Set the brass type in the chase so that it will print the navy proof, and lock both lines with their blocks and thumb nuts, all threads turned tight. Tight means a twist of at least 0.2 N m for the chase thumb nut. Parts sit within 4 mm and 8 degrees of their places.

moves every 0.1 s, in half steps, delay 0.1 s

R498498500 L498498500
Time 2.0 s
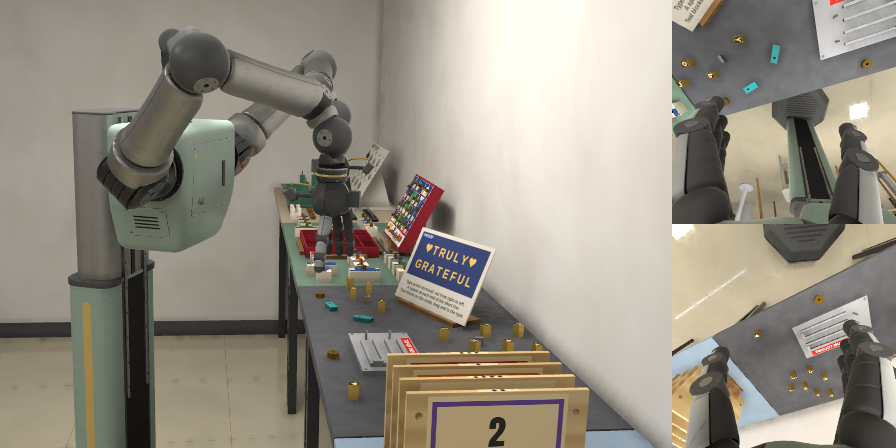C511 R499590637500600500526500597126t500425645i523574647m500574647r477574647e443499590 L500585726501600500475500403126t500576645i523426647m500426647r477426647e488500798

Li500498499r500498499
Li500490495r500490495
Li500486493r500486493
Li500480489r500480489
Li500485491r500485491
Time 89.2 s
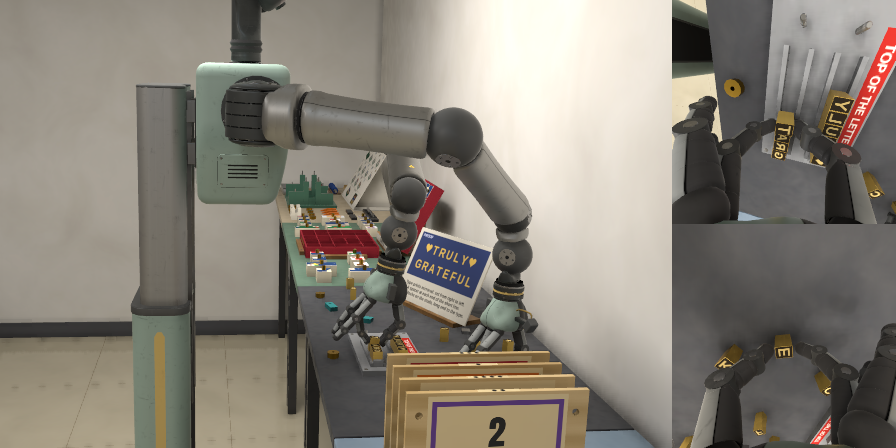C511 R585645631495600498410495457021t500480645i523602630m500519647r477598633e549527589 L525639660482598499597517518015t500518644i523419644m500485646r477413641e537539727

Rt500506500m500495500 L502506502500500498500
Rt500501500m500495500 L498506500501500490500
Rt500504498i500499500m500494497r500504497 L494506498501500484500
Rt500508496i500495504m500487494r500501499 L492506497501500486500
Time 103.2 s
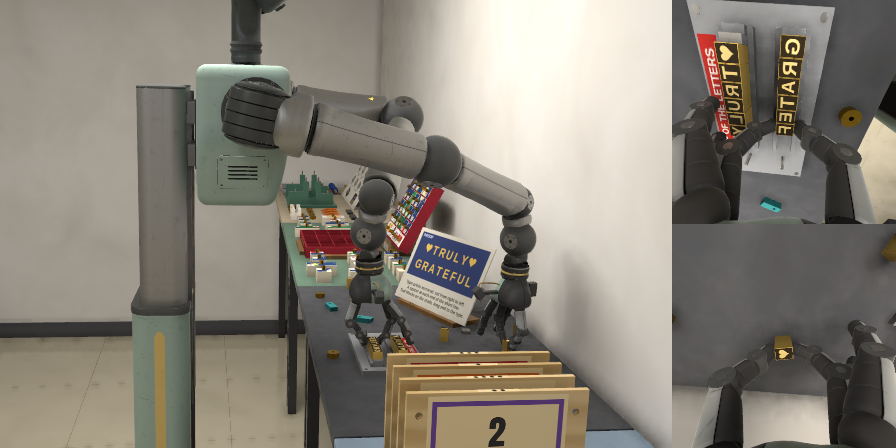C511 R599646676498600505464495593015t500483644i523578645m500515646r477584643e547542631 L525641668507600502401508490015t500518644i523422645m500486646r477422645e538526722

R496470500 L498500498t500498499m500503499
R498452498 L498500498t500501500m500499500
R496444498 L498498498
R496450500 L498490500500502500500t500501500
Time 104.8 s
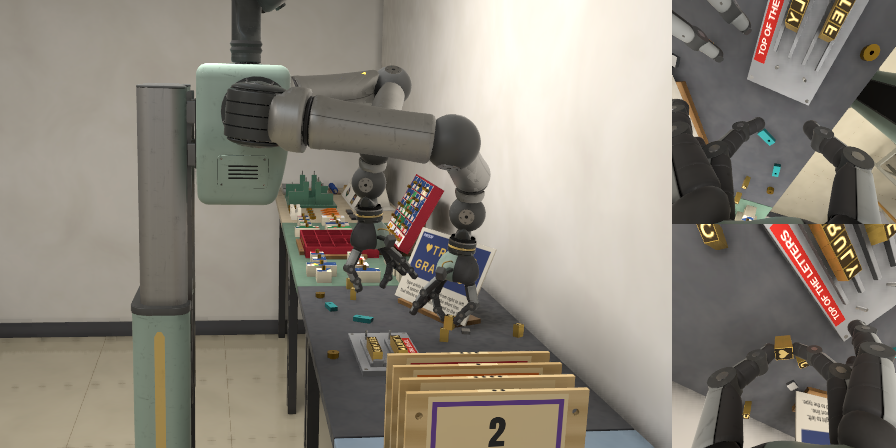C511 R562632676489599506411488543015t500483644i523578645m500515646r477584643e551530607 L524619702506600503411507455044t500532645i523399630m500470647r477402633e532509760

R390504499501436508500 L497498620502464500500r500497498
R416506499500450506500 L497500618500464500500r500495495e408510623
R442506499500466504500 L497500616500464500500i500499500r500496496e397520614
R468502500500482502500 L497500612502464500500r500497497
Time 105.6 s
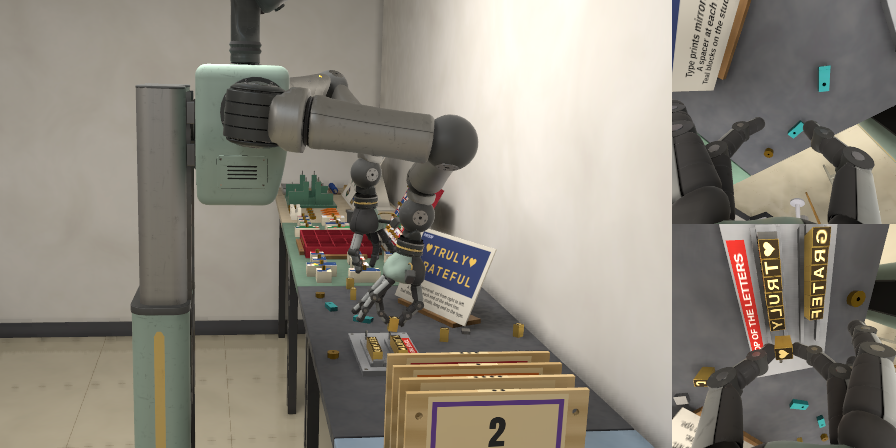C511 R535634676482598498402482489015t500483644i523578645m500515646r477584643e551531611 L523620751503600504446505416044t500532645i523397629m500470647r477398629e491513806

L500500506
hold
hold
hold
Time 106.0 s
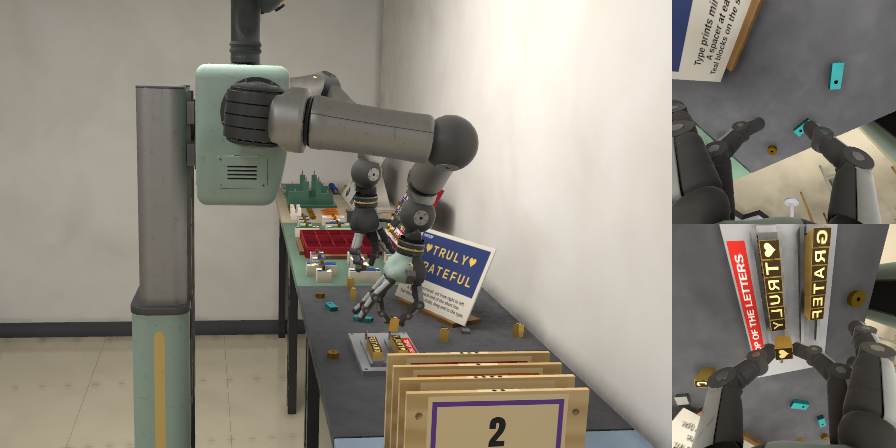C511 R535634676482598498402482490015t500483644i523578645m500515646r477584643e551531611 L523620753503600505448506415044t500532645i523397629m500470647r477398629e491514806

hold
L498496496
R500500498
L498498496
hold
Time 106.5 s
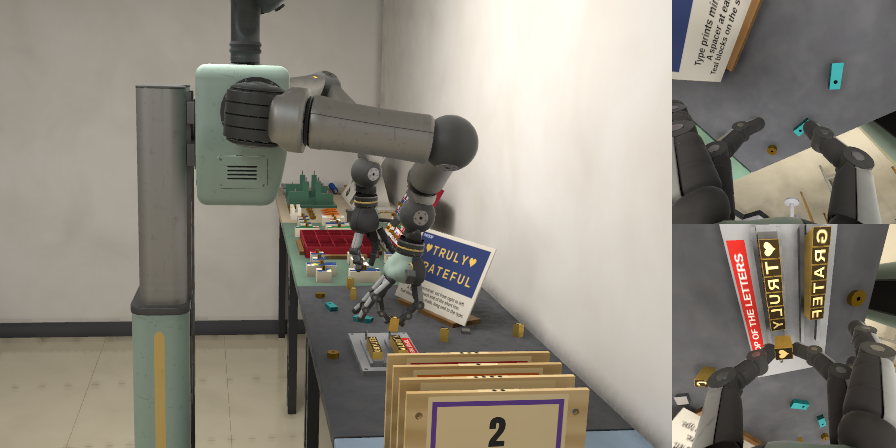C511 R535634676482598498402482490015t500483644i523578645m500515646r477584643e551531611 L523620753503600505448506415044t500532645i523397629m500470647r477398629e491513806

hold
hold
R498512496500498498500e500502504
R498526494e499508508
R500526494
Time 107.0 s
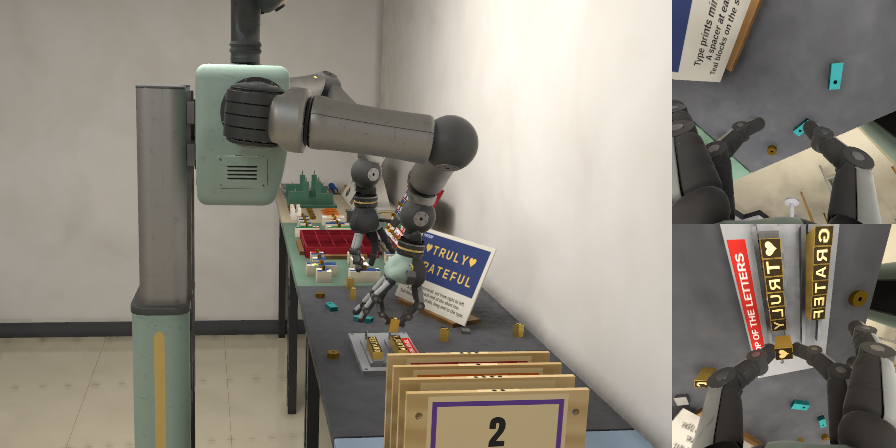C511 R535635676483598498402482489015t500483644i523578645m500515646r477584643e551531611 L523620753503600505448506415044t500532645i523397629m500470647r477398629e491513806

R500518496
R498512498
R498506500
R500504500
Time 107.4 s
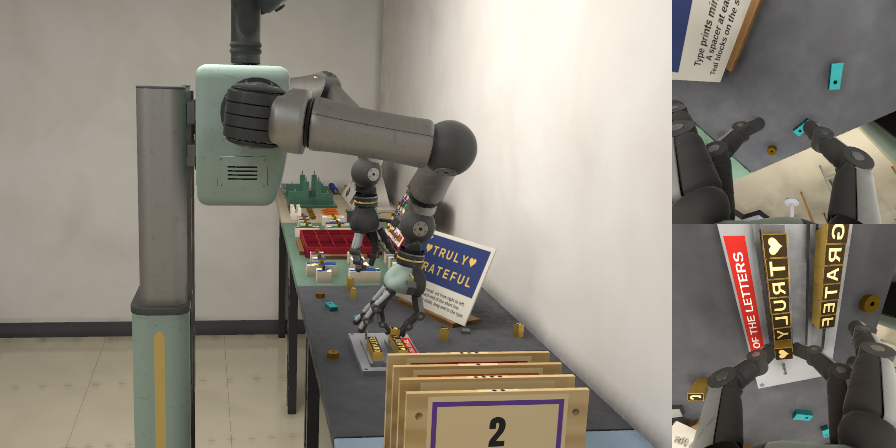C511 R536640675483598498402483489015t500483644i523578645m500515646r477584643e551534612 L523620753503600505448506415044t500532645i523397629m500470647r477398629e491514806

R502504498500500498500
R498506496501500490500
R492506495501500484500
R492506493501500486500
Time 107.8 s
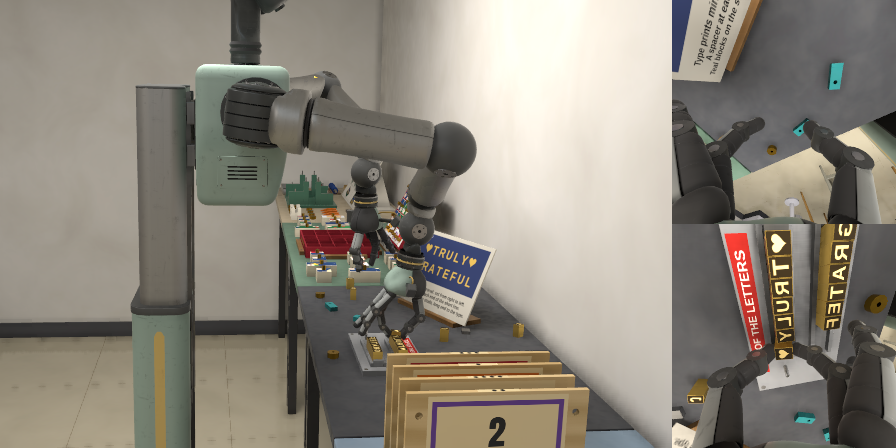C511 R536642675487599498401487489015t500483644i523578645m500515646r477584643e551534612 L523620753503600505448506415044t500532645i523397629m500470647r477398629e491514806

R495504492501500490500
R496502494500500494500
hold
hold
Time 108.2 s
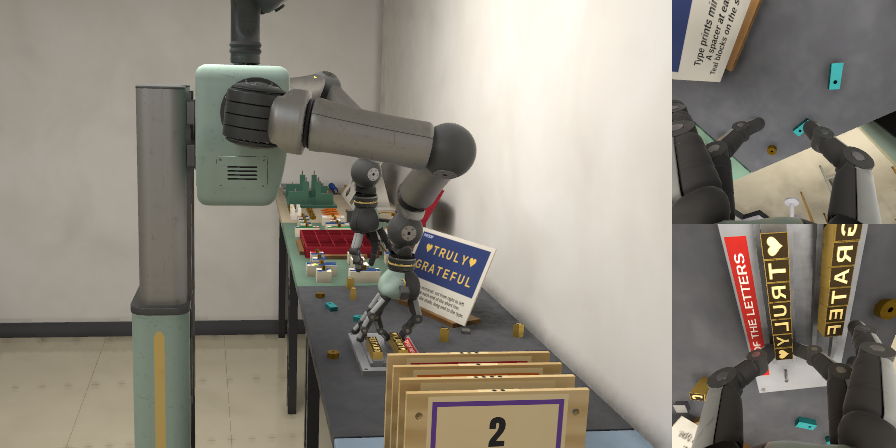C511 R535643675494600499401494489015t500483644i523578645m500515646r477584643e551535612 L523620753503600505448506415044t500532645i523397629m500470647r477398629e491514806

hold
R498500496500498500500t500506498m500491497r500503499
Rt500501500m500499500r500501500
Rt500499500m500501500
R498498496500502500500t500499500r500498501
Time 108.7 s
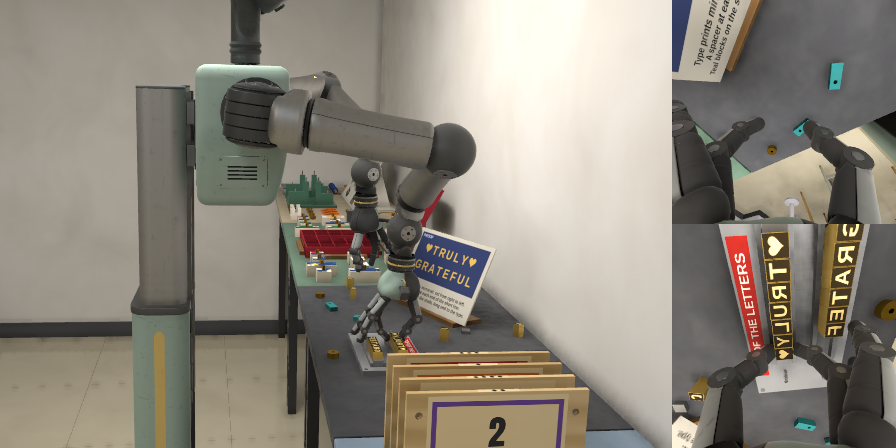C511 R535643674494600499401494488016t500483644i523578645m500516646r477585643e551535612 L523620753503600505448506415044t500532645i523397629m500470647r477398629e491514806

R498496498t500499500m500500499r500499500
R498490498t500499500i500502499m500501500r500501500
R498478500t500494500i500506497m500505500r500503499
R502468496t500491500i500514492m500509500r500511493
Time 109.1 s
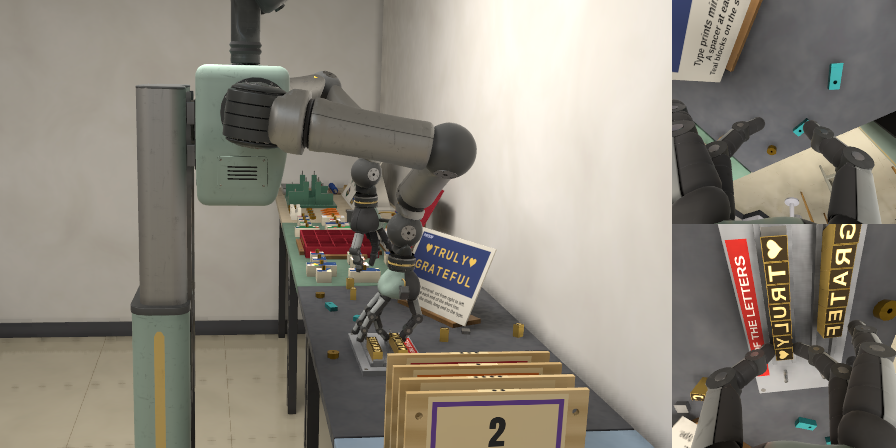C511 R535642674494600499401494489019t500481645i523578645m500518646r477583643e551534612 L523620753503600505448506415044t500532645i523397629m500470647r477398629e491514806

R515468483502504500500t500493500i500514492m500507500r500513491
R531474464504508500500i500513491r500509493
R551484442506510500500i500512491r500505496
R568494427508514501500i500509493r500504497
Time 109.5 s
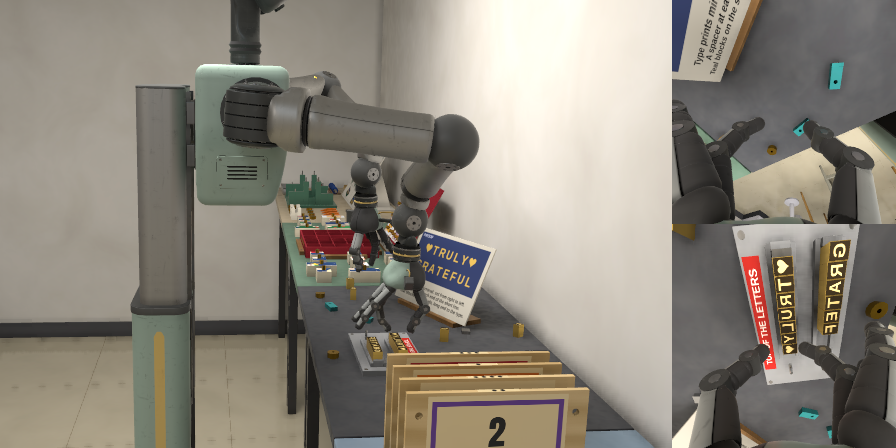C511 R540635669494600501400494492034t500473645i523594636m500525646r477594636e551529601 L523620753503600505448506415044t500532645i523397629m500470647r477398629e491514806

R576500424508518499500i500506495r500505496
R582500424508520499500e480490420
R578498432510520499500r500504497e481488434
R575498438510520499500i500501499r500504497
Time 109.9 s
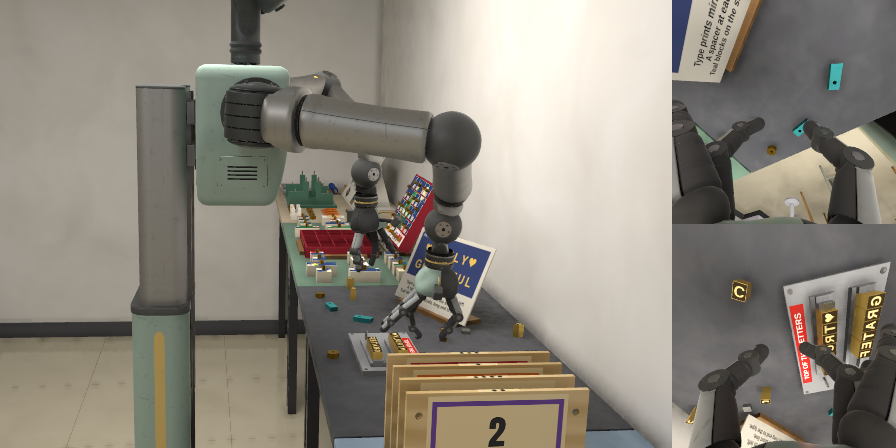C511 R558635653494600508400494506035t500473645i523602630m500525646r477597634e547527583 L523620753503600505448506415044t500532645i523397629m500470647r477398629e491513806

R570498445508518499500r500504496
R570498453508518497500r500504497
R565498463508520497500r500504496
R560498471508520499500
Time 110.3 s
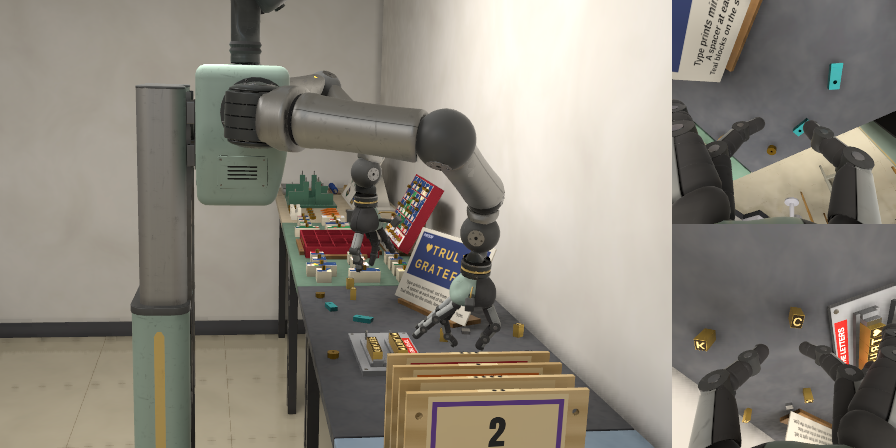C511 R574635642497599515402494520035t500473645i523602629m500525646r477600631e543527575 L523620753503600505448506415044t500532645i523397629m500470647r477398629e491514806

R558498478508520497500r500502498
R553498484508520497500
R551498492508520497500
R548498500508518495500
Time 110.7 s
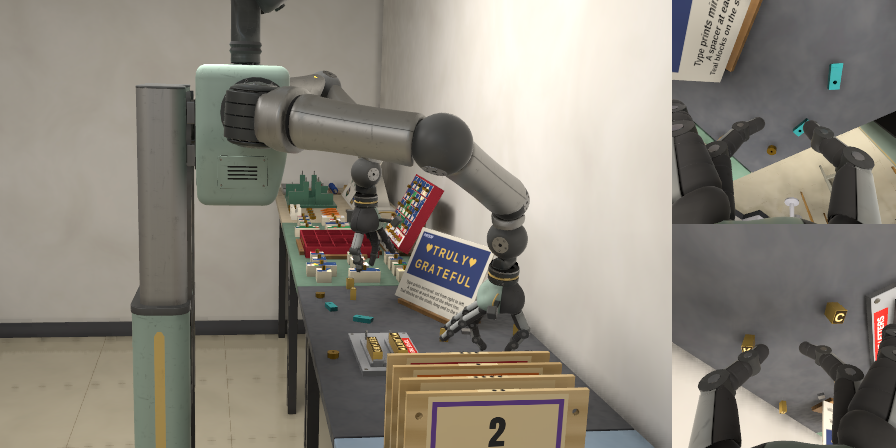C511 R587635638501598521406494534035t500473645i523602629m500525646r477603629e542529573 L523620753503600505448506415044t500532645i523397629m500470647r477398629e491514806

R545500510508518495500
R541498517508520495500
R536498525508520495500
R534498531508520495500
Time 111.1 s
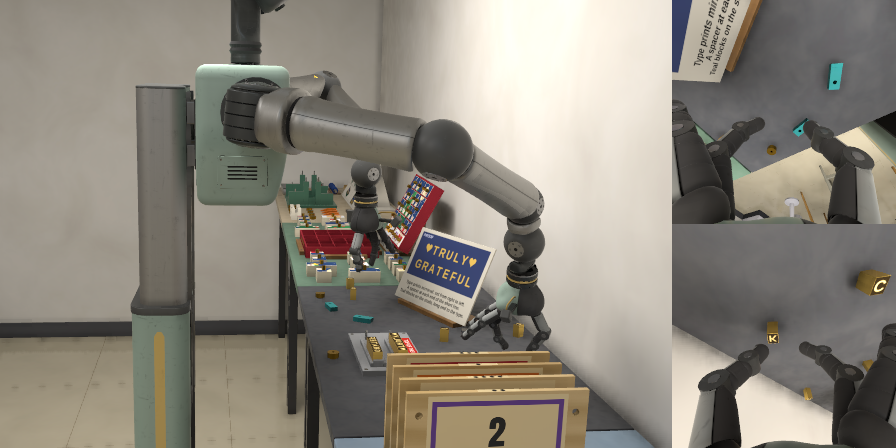C511 R597635641508596527412494547035t500473645i523602629m500525646r477603629e543532575 L523620753503600505448506415044t500532645i523397629m500470647r477398629e491514806

R533498539508520495500
R528500546506520494500
R526498554506520494500e511510537
R521498562507520492500e513512541
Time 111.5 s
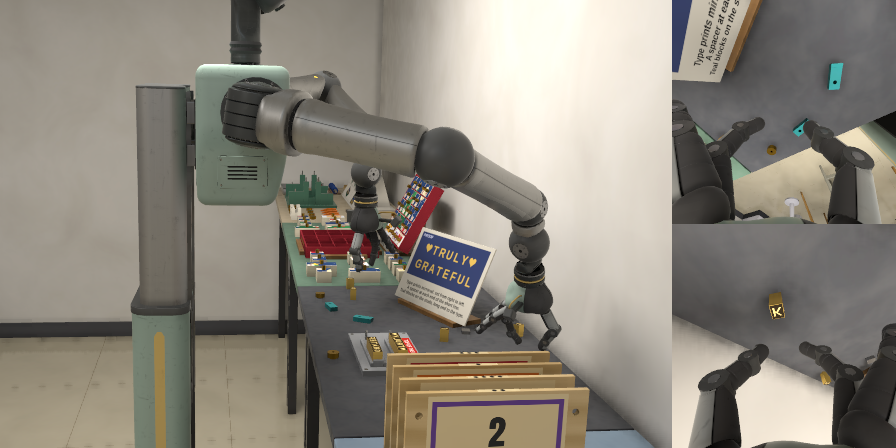C511 R604635650516594530420494560035t500473645i523602629m500525646r477603629e545535582 L523620753503600505448506415044t500532645i523397629m500470647r477398629e491513806

R517498571507518492500e513516545
R514498577507518492500e514520553
R513496585507520492500e513520561
R509498591507520492500e511522567
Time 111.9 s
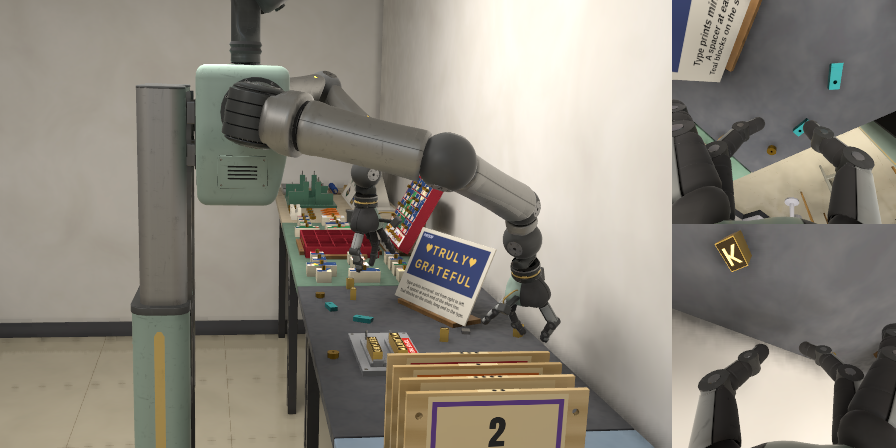C511 R609635667525591532429495570035t500473645i523602629m500525646r477603629e548538592 L523620753503600505448506415044t500532645i523397629m500470647r477398629e491513806

R504500601507520492500e508524575
R502500606507520492500e505522585
R498506606505518492500
R496512602505516492500
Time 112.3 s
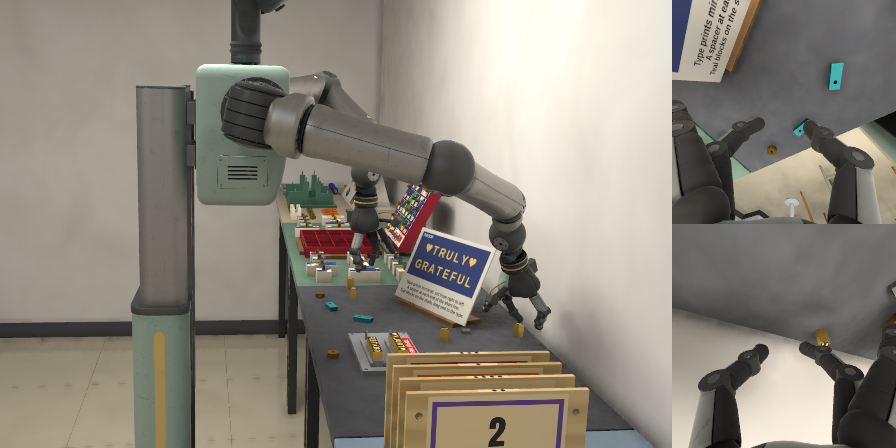C511 R611635686533589532439495579035t500473645i523602629m500525646r477603629e549542605 L523620753503600505448506415044t500532645i523397629m500470647r477398629e491514806

R496516580504512494500
R494516558502508496500
R496508528
hold
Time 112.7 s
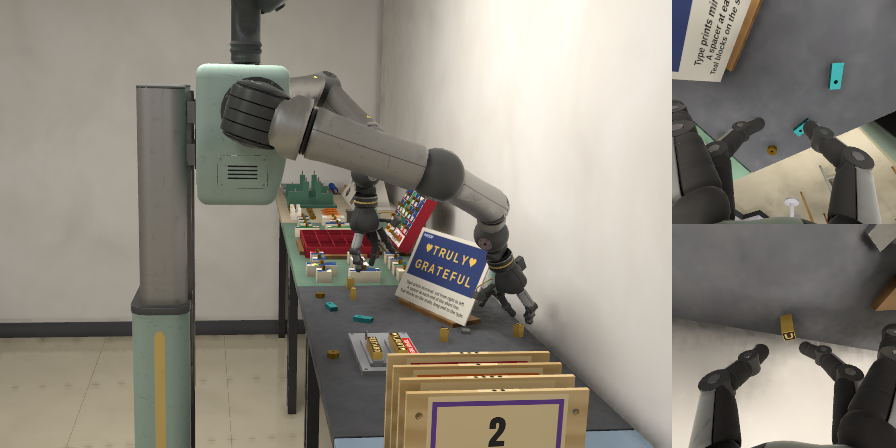C511 R610639705540587530447495584035t500473645i523602629m500525646r477603629e547547622 L523620753503600505448506415044t500532645i523397629m500470647r477398629e491513806

hold
hold
hold
hold
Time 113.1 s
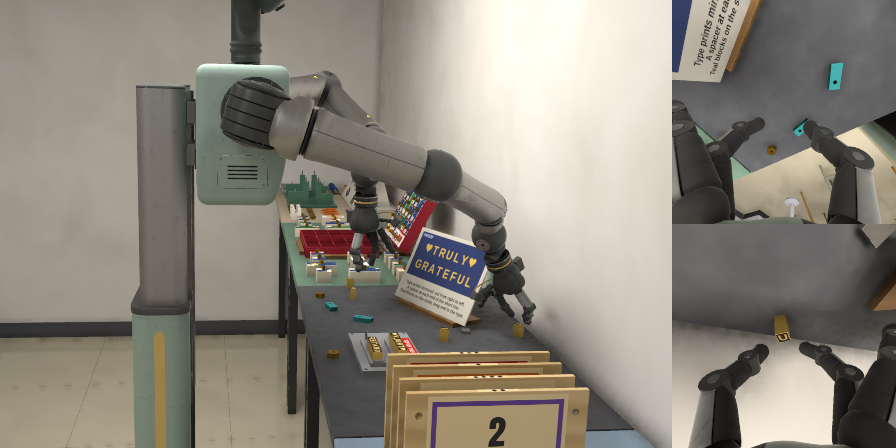C511 R610639706540587530447495585035t500473645i523602629m500525646r477603629e547547623 L523620753503600505448506415044t500532645i523397629m500470647r477398629e491513806

R500508500502502500500t500503500m500497500
R500520500t500505500m500495500
R498524500
R498522500t500505500m500495500
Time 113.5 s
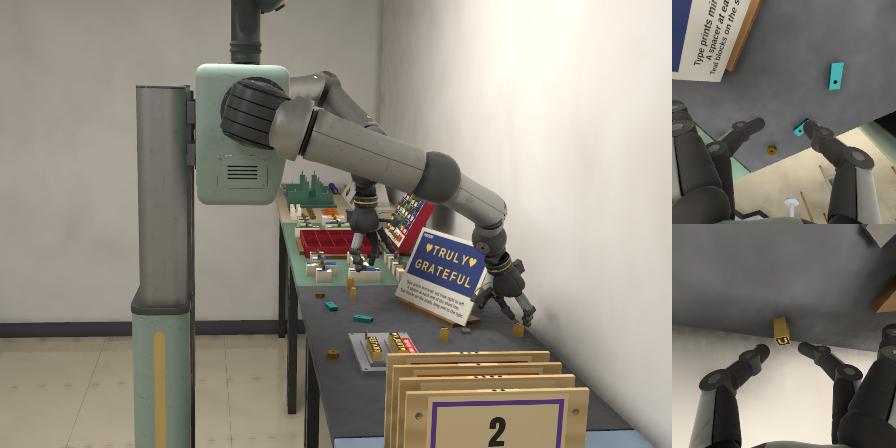C511 R611642706540586530448495585031t500475645i523602629m500523646r477603629e546549624 L523620753503600505448506415044t500532645i523397629m500470647r477398629e491513806

R498516498t500505500m500495500
R498508498t500505500m500495500
R498502496t500505500m500495500
Rt500505500m500495500
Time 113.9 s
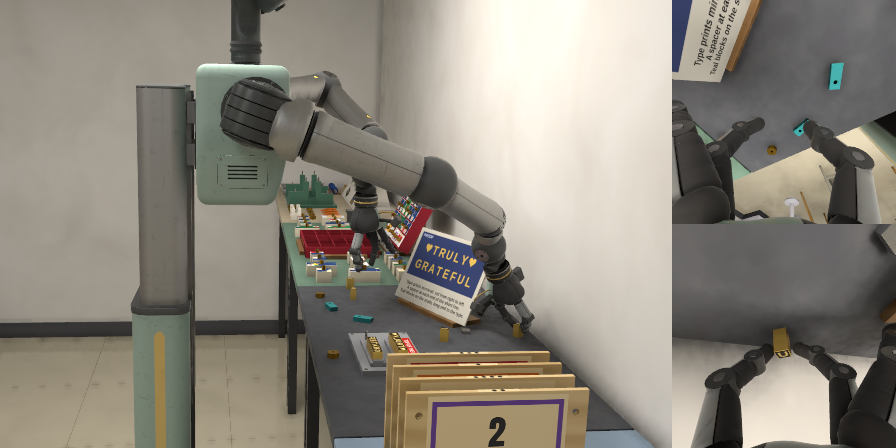C511 R611646707540586530448494585020t500480645i523602629m500517646r477603629e545551626 L523620753503600505448506415044t500532645i523397629m500470647r477398629e491513806

Rt500505500m500495500
Rt500501500m500499500
Rt500504498i500498502m500492497r500498502
R498496494t500508496i500495504m500486493r500494505
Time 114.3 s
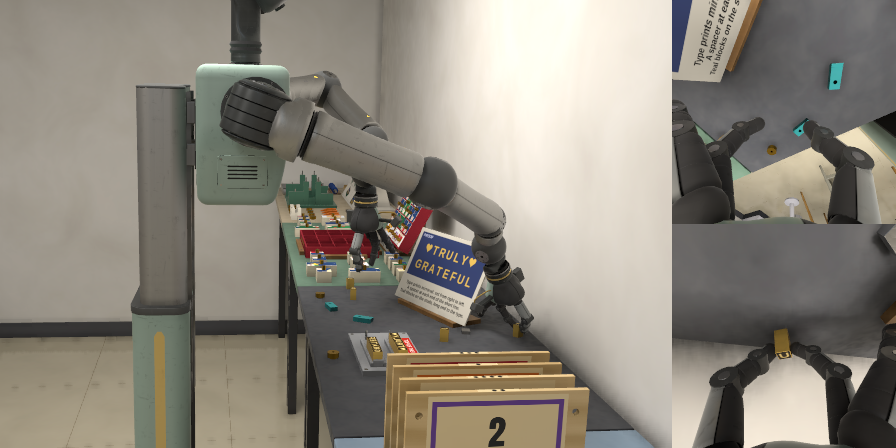C511 R611646706540586530448494585014t500483645i523602629m500515647r477603629e545551626 L523620753503600505448506415044t500532645i523397629m500470647r477398629e491513806

R496482474t500511495i500494505m500482492r500494505
R494462449i500494505m500484493r500494505
R490440425t500511496i500494505m500483493r500494505e519462413
R481428412i500493505r500494505e514454399
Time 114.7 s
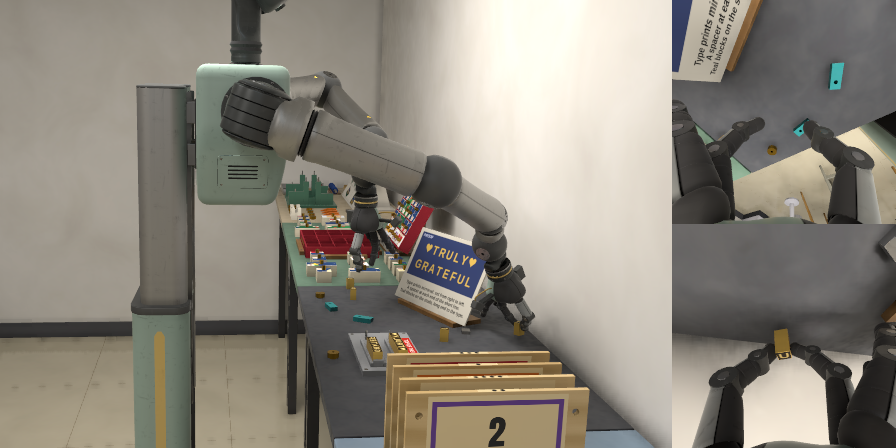C511 R610641699540586530448495585011t500485644i523596634m500513646r477596634e548547612 L523620753503600505448506415044t500532645i523397629m500470647r477398629e491513806

R466444423500500500500i500493504r500493505e503466408
R454472440i500493504r500494504e496484427
R440506469i500493504e491506455
R432528495i500493504r500496502e492518479
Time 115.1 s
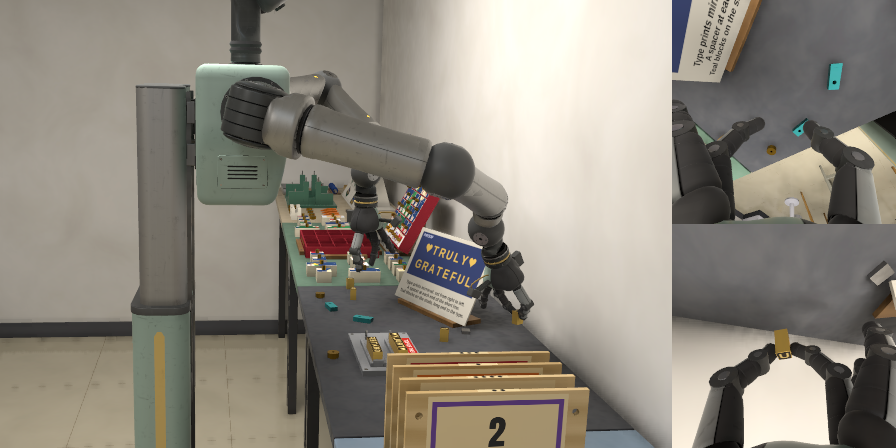C511 R603632685540586530448495585011t500485644i523588639m500513646r477589640e548542597 L523620753503600505448506415044t500532645i523397629m500470647r477398629e491514806

R422540520i500493504r500496502
R421540536i500493503r500496502
R432532543r500496502
R449522536t500510496r500496502
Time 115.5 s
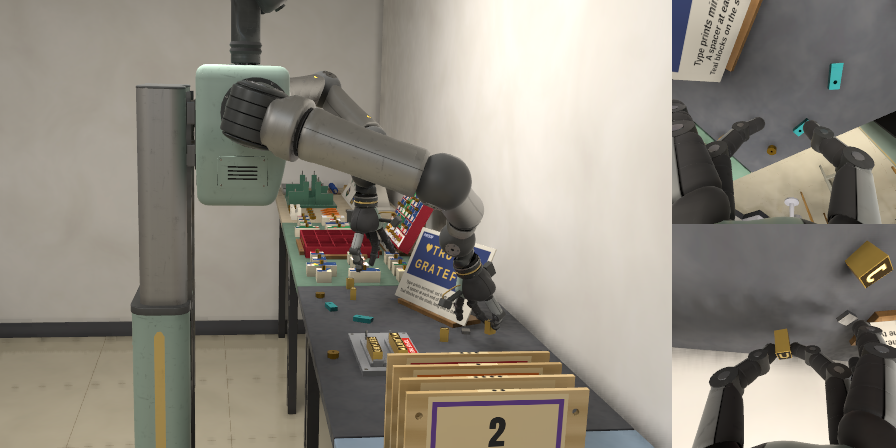C511 R588639688540586530448495585011t500485644i523581644m500513646r477585642e546548597 L523620753503600505448506415044t500532645i523397629m500470647r477398629e491514806

R470510520
Rr500497501
hold
Rr500497501
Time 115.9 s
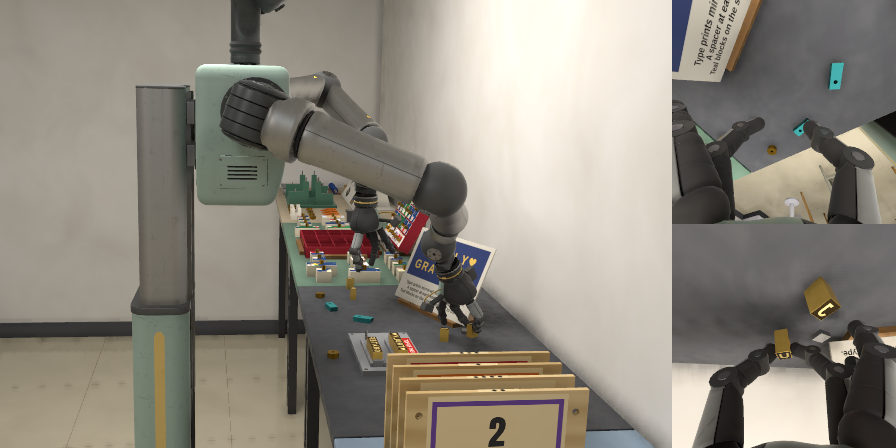C511 R581642693540586530448495585011t500485644i523578645m500513646r477580644e546551600 L523620753503600505448506415044t500532645i523397629m500470647r477398629e491514806

hold
hold
R500504500
R500512498
R498514498
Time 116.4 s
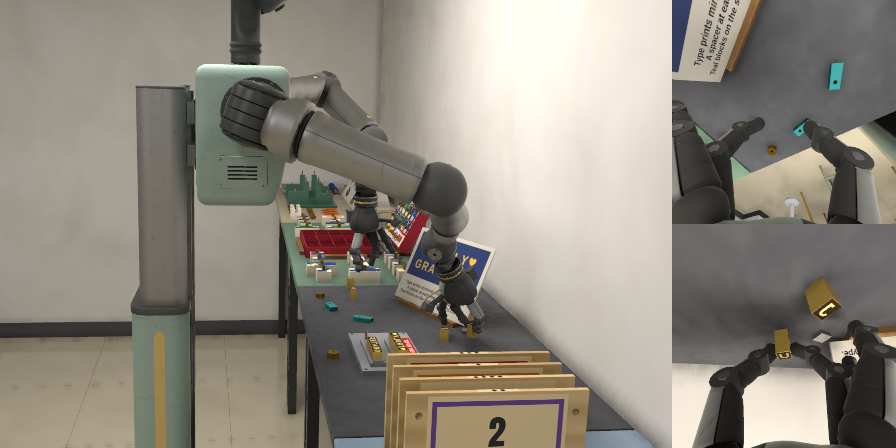C511 R581643694540586530448495585011t500485644i523578645m500513646r477578645e546552601 L523620753503600505448506415044t500532645i523397629m500470647r477398629e491514806

R498510498
R498506498502500500500
R498504498
hold
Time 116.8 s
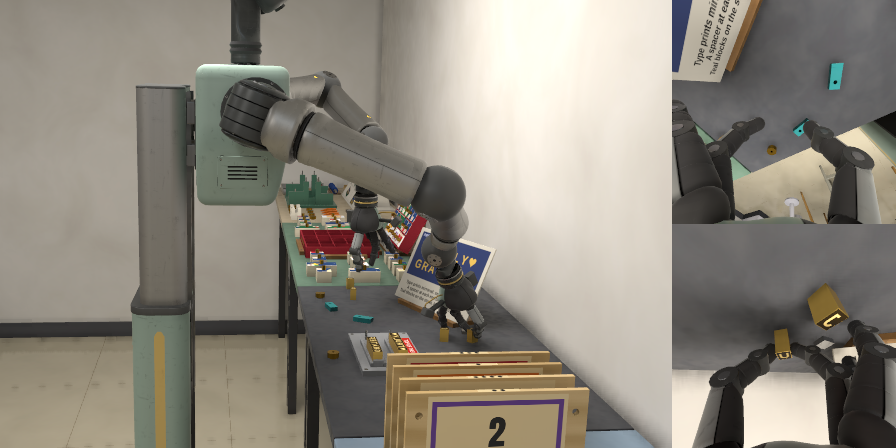C511 R581646693540586531448494585011t500485644i523578645m500513646r477578645e545553601 L523620753503600505448506415044t500532645i523397629m500470647r477398629e491514806

hold
R498500498500498500500t500508497m500487495
Rt500503499m500495498
Rt500499500m500501500
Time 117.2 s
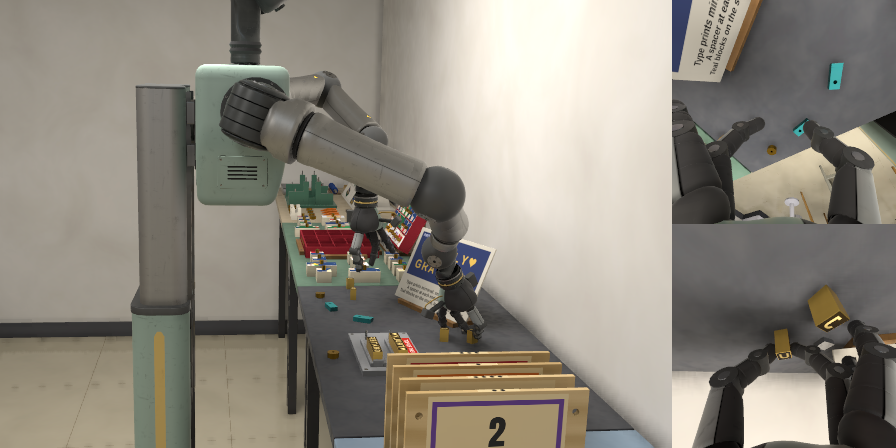C511 R581646694540586531447494585011t500485644i523578645m500513646r477578645e545553601 L523620753503600505448506415044t500532645i523397629m500470647r477398629e491514806

hold
Rt500499500
Rt500499500m500501500
Rt500496500i500503499m500503500r500503499
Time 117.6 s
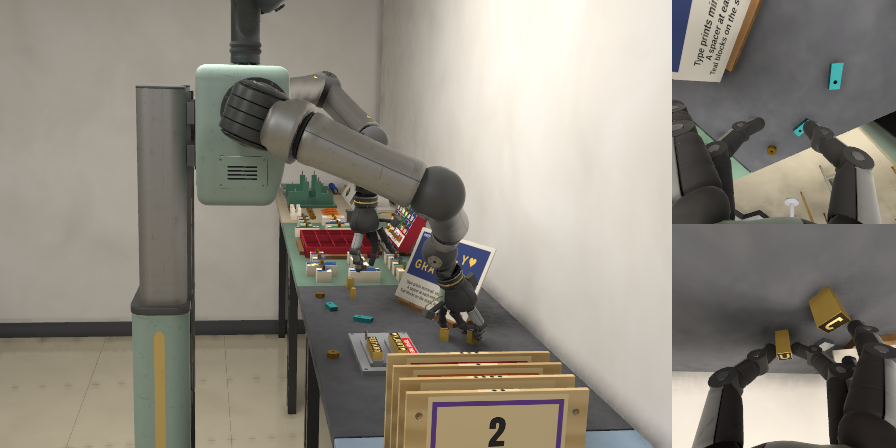C511 R581646693540586531447494585015t500483644i523578645m500515646r477578645e545553601 L523620753503600505448506415044t500532645i523397629m500470647r477398629e491514806

Rt500492500i500510495m500508500r500510495
R498492498t500489500i500514493m500510500r500516491
R498484498i500514492m500509500r500515491
R500468498i500512492r500513491
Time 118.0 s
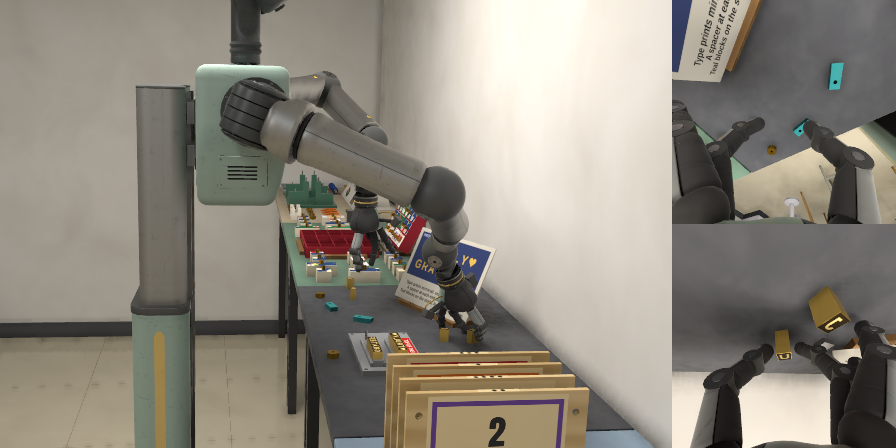C511 R581646693540586531447494585027t500477645i523586641m500522647r477587641e545553601 L523620753503600505448506415044t500532645i523397629m500470647r477398629e491514806

R500456498498498500500i500511492r500509493
R500454498496484504500r500506495e512464497
R500462498493466510500i500505496e514456499
R500478498487444513500i500502498r500502498e513456509
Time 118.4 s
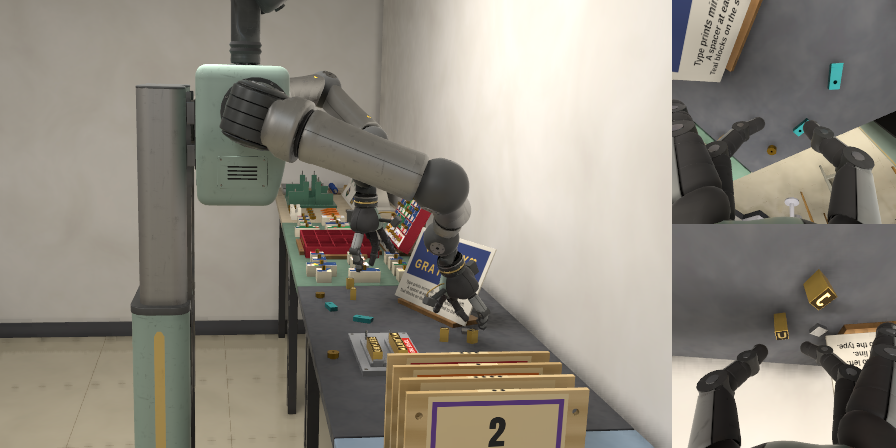C511 R581637693535588532440495580038t500472645i523601631m500527647r477601631e548545599 L523620753503600505448506415044t500532645i523397629m500470647r477398629e491514806

R502492498483424515500e515456533
R504498500477410514500 L498498498
R502498502473406512500i500502498r500502498
R500496504469402508500i500503497r500503497
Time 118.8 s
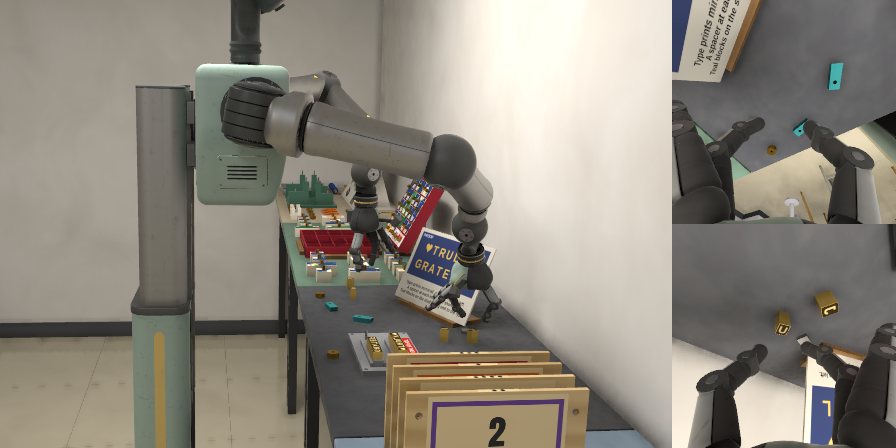C511 R582636693510594532409496542038t500471645i523600631m500527647r477600631e550538606 L523620753503600505448506415044t500532645i523397629m500470647r477398629e491513806

R498496504468402502500
R498504504470408496500
R498510502475416492500
R498514500481434490500
